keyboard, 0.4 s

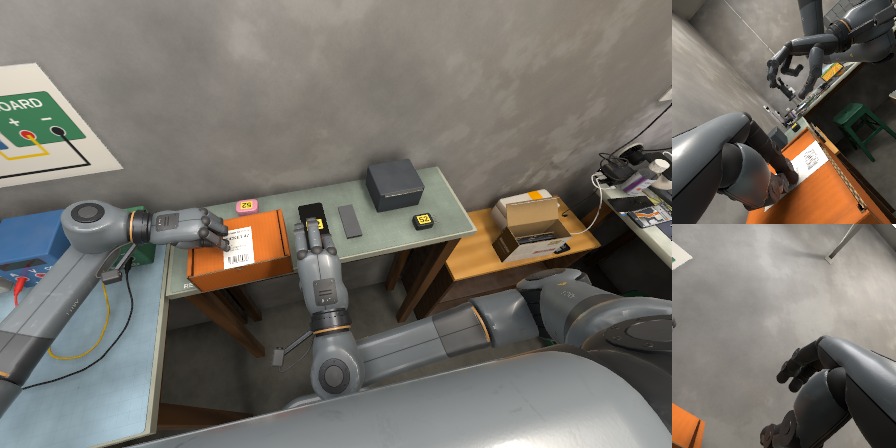R -52 458 275, -17 42 89, -6 -91 42, 50, tips 17 13 124, 27 80 125, 6 80 125, -13 40 66. L -237 528 314, 48 86 17, -85 50 -13, 0, tips 12 -47 120, 23 -46 123, 6 -44 68, -13 -41 60. Base. Head -12 55. Camera 619, 0 82 57, 100 0 0

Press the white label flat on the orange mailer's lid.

R> x1 L> r8 thumb 0 6 4 index 1 -5 3 middle 0 0 2 ring 0 -1 0
